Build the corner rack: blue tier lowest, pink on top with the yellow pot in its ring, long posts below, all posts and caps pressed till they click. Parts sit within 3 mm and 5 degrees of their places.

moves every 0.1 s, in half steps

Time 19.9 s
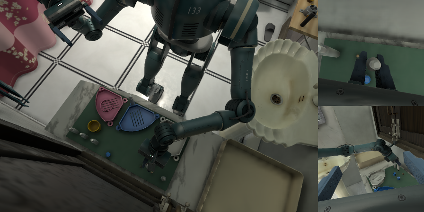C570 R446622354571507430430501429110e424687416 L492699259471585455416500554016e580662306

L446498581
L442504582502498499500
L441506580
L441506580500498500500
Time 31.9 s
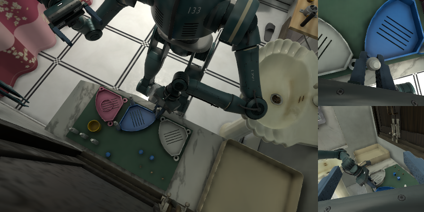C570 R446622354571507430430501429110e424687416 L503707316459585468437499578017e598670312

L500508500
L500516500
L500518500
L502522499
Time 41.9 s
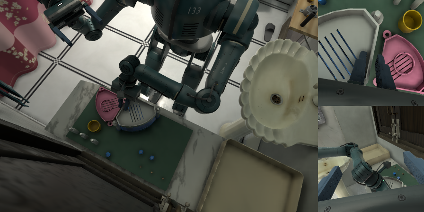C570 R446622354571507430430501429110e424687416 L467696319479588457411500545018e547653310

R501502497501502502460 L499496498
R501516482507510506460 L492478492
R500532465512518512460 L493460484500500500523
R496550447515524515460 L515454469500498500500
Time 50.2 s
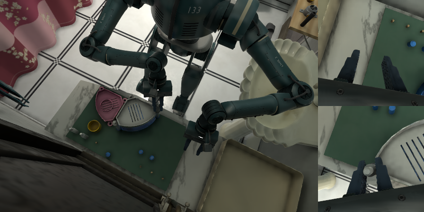C570 R505690314504585448400501494017e437665371 L538687272482588456407500537041e621644313

R498530501
hold
hold
R499516498
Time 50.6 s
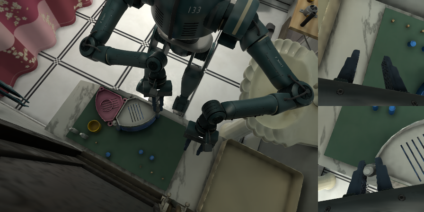C570 R505690314504585447400501494017e437665371 L538687272482588456407500537041e621644313

R499504498
R499500498
R500500500502500499515
hold
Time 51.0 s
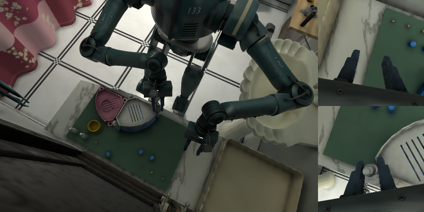C570 R505690314504586449400500494027e438665371 L538688271482588456407500537041e621644313

hold
hold
R500498496500502500500
R502490479498512501500
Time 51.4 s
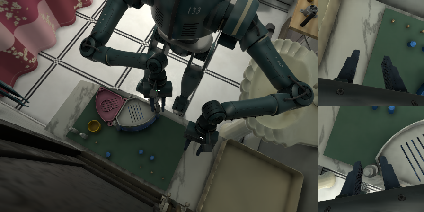C570 R505690313503586449400501495032e438665370 L538687271482588456407500537041e621644313

R501480462498520501500
R477474453500526500500
R448472455500528500509e490470491
R420474467498524501500e465472509
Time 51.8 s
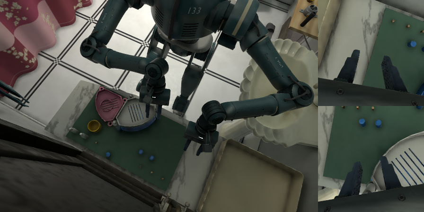C570 R498684304493586449401500514038e440660367 L538688271482588456407499537041e621644313

R403476479498518501500e450480524
R398480486500514500500
R399482488500514500500
R396482487498514501500
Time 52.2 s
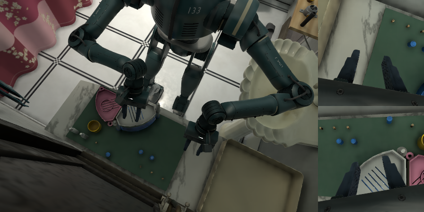C570 R475680301487585450403500526041e429656373 L538688271482588456407499537041e621644313

R399484488498514501500
R399494488500514500500
R398506486500512500500
R402524482500508500500
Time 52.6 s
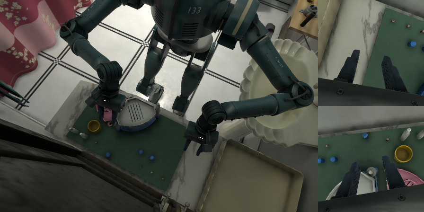C570 R456679299483585451406501534041e420655381 L538688271482588456407499537041e621644313

R409540481500506500500
R416556482
R423566484498502501500
R427570482
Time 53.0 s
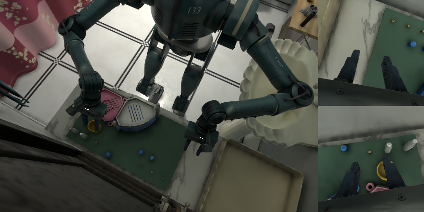C570 R435692295481585451407501537041e416658388 L538688271482588456407499537041e621644313

R431570482
R443558486
R460542489
R481522495
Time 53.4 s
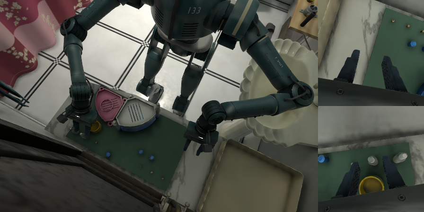C570 R424703292481585451407500537041e416661391 L538688271482588456407500537041e621644313

R495506498
hold
hold
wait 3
R503500501
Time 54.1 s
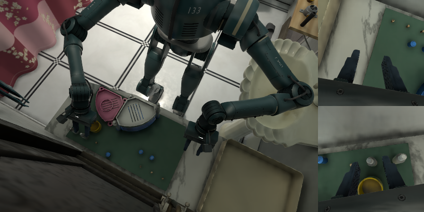C570 R424704292481585451407500537041e416661391 L538688271482588456407500537041e621644313

hold
hold
hold
R498518495
R494534487
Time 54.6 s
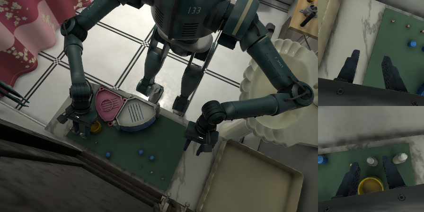C570 R424705291481585451407500537041e417662391 L538688271482588456407499537041e621644313

R495542485
R494538487
R496530491
R497520493501500502500
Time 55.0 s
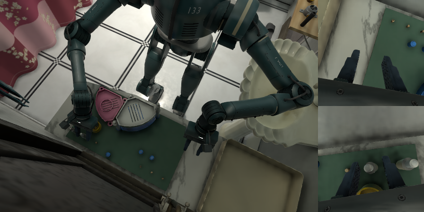C570 R423713289481585451407500537041e419665389 L538688271482588456407500537041e621644313

R498512496
hold
hold
R500500500500500500460
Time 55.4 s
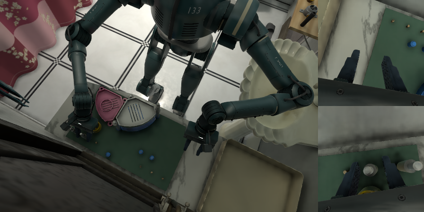C570 R423715288480585451407499537041e420665389 L538688271482588456407500537041e621644313

R500500500
hold
hold
hold
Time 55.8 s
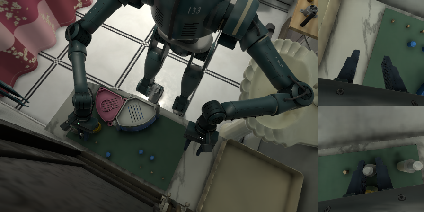C570 R422715288480585451407499537017e420665389 L538688271482588456407500537041e621644313

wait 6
R498500501
hold
hold
hold
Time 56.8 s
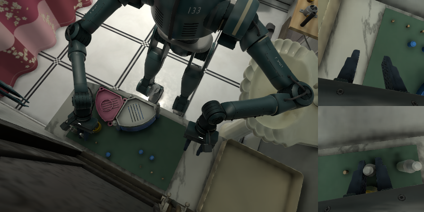C570 R422715288480585451407499537016e420665389 L538688271482588456407500537041e621644313

R500476500
R503450503
R521432513
R542428525500498500500
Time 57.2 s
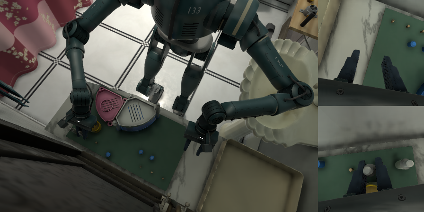C570 R424706289480585451407499537016e418662389 L538688271482588456407500537041e621644313

R563430533
R573438538502498499500
R579448540502496499500
R583450540
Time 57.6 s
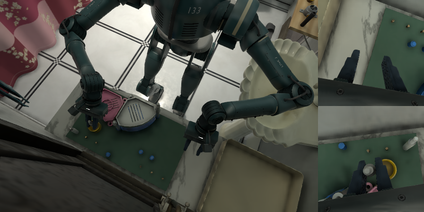C570 R437693296481585451406500535016e416659390 L538688271482588456407499537041e621644313

R587456538501496497500
R586464536502496499500
R574482529502496499500
R556498519
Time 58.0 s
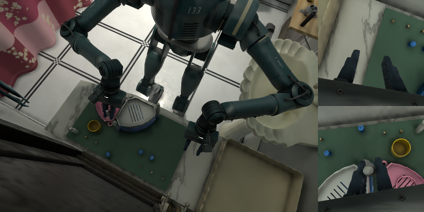C570 R457684304483585451405500532016e419658385 L538688271482588456407499537041e621644313

R530504509
hold
hold
hold
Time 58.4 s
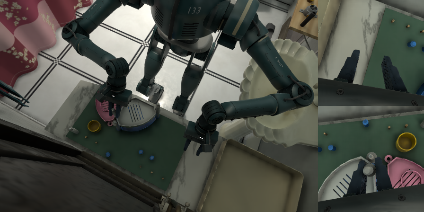C570 R461684306484586451405500532016e420659384 L538688271482588456407500537041e621644313

R495500485500498500500
R492502471
R492502471
R495504478498500501500
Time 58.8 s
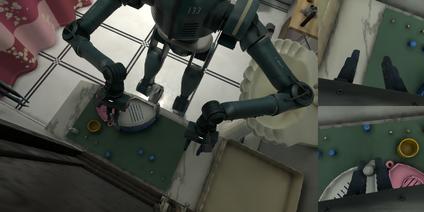C570 R459685301484586451405500531016e421658382 L538688271482588456407500537041e621644313

R496506486
R498506495
R500510500
R501512502
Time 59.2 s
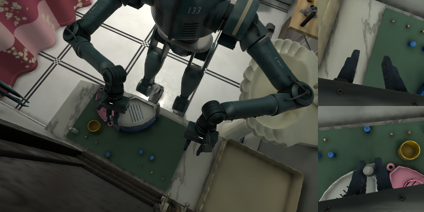C570 R459686299484585450405500531016e422659382 L538688271482588456407500537041e621644313

R500514500
R500514500
R500512500
hold
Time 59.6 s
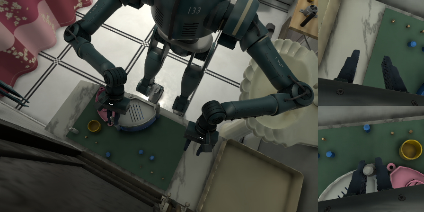C570 R459689299484585450405500531016e422660383 L538688271482588456407500537041e621644313

hold
hold
R500506500
R500514500
R500518500
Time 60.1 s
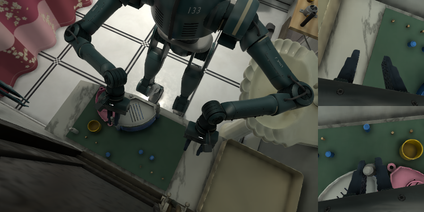C570 R459690299484585450405500531016e422661383 L538687271482588456407499537041e621644313

R500520500
R498526501
R499530503
hold
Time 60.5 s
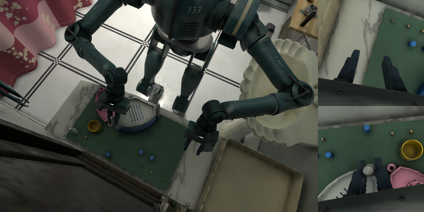C570 R459690299483584449405500531016e422661384 L538687272482588456407499537041e621643313

hold
R500514500
R502502499
R502500499
R500500500500500500515
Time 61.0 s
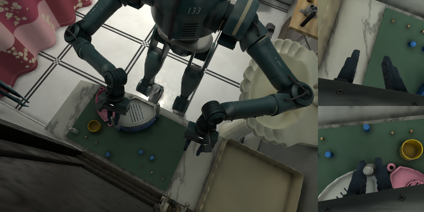C570 R459690299484585450405500531017e422661383 L538688271482588456407500537041e621644313

hold
hold
hold
R500498496
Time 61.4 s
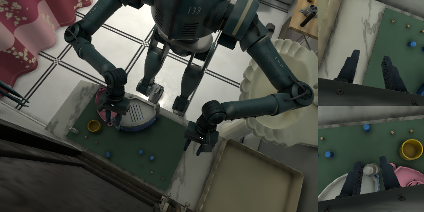C570 R459690299483585450405500531032e422661383 L538688271482588456407500537041e621644313

R495488478502498499500
R486476458502498499509
R469468450
R451466454500498500500
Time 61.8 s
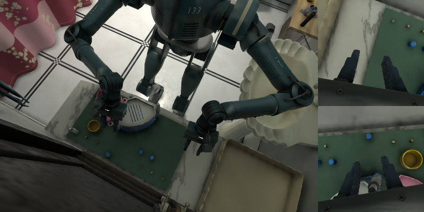C570 R455686292484586451405500530040e424657379 L538688271482588456407500537041e621644313

R432476484
R417490519500498500500
R411504541
R413516549
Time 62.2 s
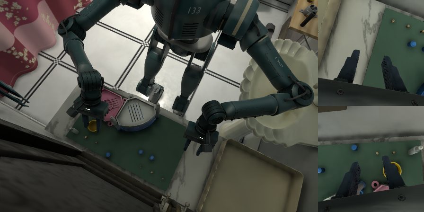C570 R439683294485586451404500529041e416655387 L538688271482588456407499537041e621644313

R415534540
R415550525
R418566508
R429568497
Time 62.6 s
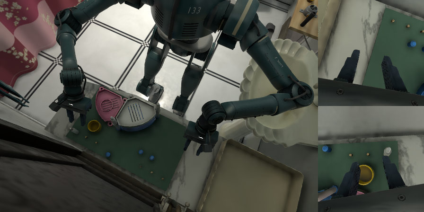C570 R422692300485586451404500529041e411658399 L538688271482588456407499537041e621644313

R446560491
R462546488
R482526493
hold
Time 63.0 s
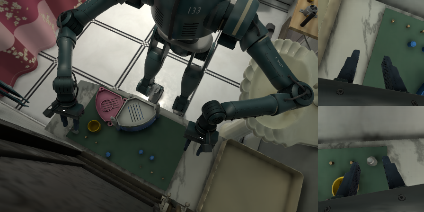C570 R411703298485586451404500529041e411661399 L538688271482588456407500537041e621644313

hold
hold
R499516492
R496534486
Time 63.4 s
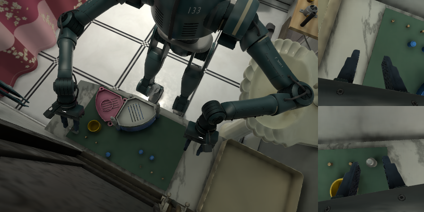C570 R411705297485586451404500529041e412661399 L538688271482588456407500537041e621644313

R496542486
R497536488500502500500
R498530490
R499522492
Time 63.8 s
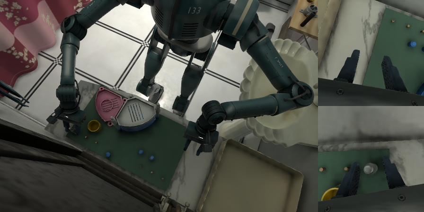C570 R410714295485586451404500530041e414664396 L538688271482588456407500537041e621644313

hold
R500502500
R498500501500500500460
hold
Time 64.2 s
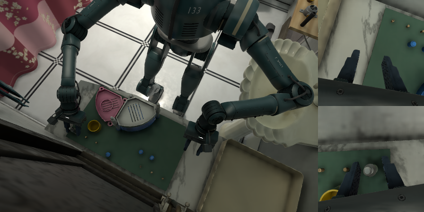C570 R410715294485586451404500529034e415664396 L538688271482588456407499537041e621644313

R500500500
hold
hold
hold
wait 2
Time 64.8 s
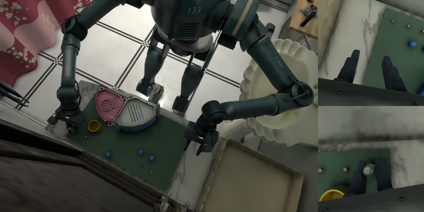C570 R410715294485586451404500530017e415664396 L538688271482588456407500537041e621644313

R500478500
R503454503
R519440513
R537440525500498500500
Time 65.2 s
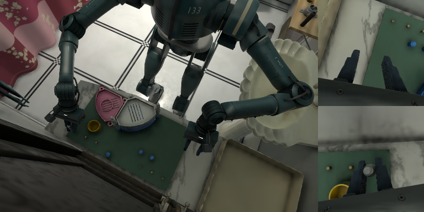C570 R412706296485586451404500529017e413662397 L538688271482588456407500537041e621644313

R556446537500496500500
R571454543
R579466546502496499500e490490513
R583472544502496499500
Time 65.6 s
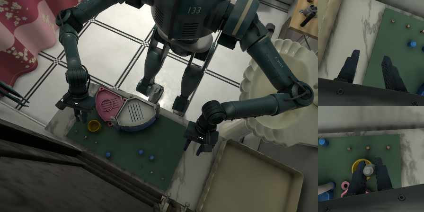C570 R424697303486586450404500528017e410659401 L538688271482588456407499537041e621643313

R583474544502496499500
R586474547502496499500
R584474546500496500500
R583474544500496500500
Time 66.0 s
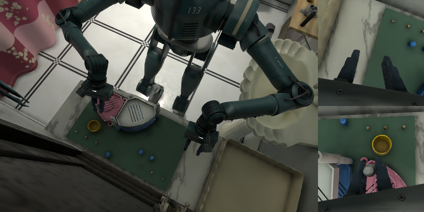C570 R445689314487586450403500524017e410659401 L538688271482588456407500537041e621643313

R583474544502496499500
R583474544502496499500
R586480545
R583486544500498500500
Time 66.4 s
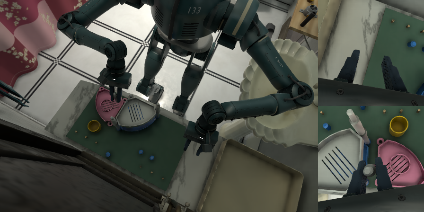C570 R464684324489586450402500522017e414660395 L538688271482588456407500537041e621643313

R566494536500498500500e519504468
R547504527e511494475
R524506514e503492488
Re500494496
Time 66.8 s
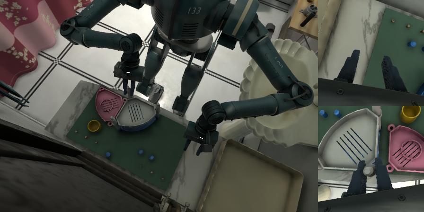C570 R474684329489586450402500521017e417660389 L538688271482588456407500537041e621644313

hold
hold
R500506500
R500512500
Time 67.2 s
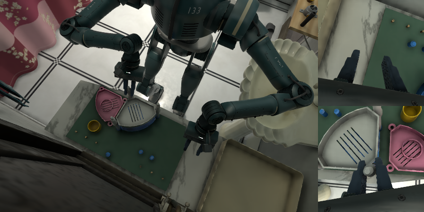C570 R475685329489586450402500521017e417660389 L538688271482588456407499537041e621644313

R498514501
R498514501
R500514500
R502514499
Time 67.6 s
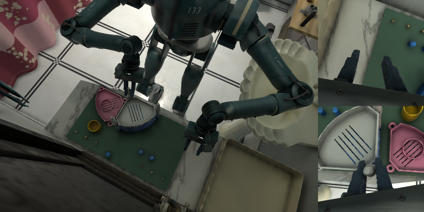C570 R474687329489586450402500521017e416661390 L538688271482588456407499537041e621644313

R500514500
R500504500502500499500
R500500500
hold
hold
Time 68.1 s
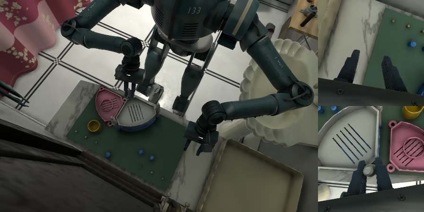C570 R474689329490586450402500521017e417662391 L538688271482588456407500537041e621644313

R500506500
R500514500
R500518500
R498520501
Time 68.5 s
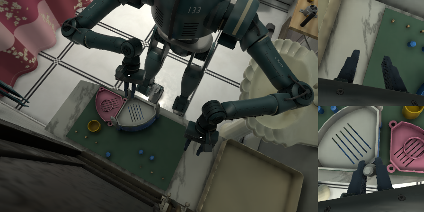C570 R474690329489585449402500521017e417662391 L538687272482588456407499537041e621644313

R498526501
R498530501
hold
hold
R500514500
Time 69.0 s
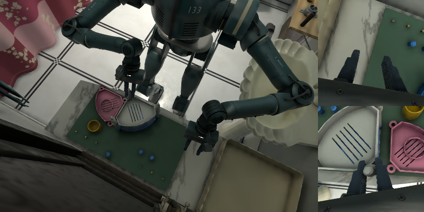C570 R474690329489585449402500521017e416663392 L538687272482588456407499537041e621644313

R500502500
R500500500
R500500500502500499515
hold
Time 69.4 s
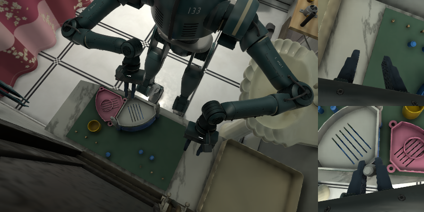C570 R474690329489586450402500521020e417663391 L538688271482588456407500537041e621644313

hold
hold
R500496496500498500490
R498488477
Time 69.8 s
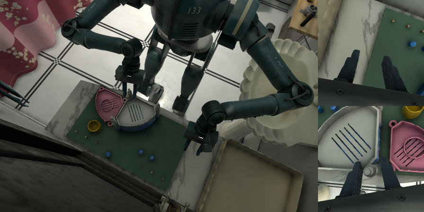C570 R474690329490586450402500521032e417662391 L538687271482588456407499537041e621644313

R492478458500496500500
R477476447502492499500
R460482454504490500500
R438496484502492499500
